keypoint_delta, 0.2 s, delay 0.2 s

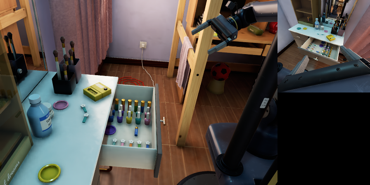R 275 285 830, -84 50 -22, -42 -33 85, 110. Camera 687, 4 55 83, 100 -7 0

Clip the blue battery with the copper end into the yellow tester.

R412536482569518489534563423
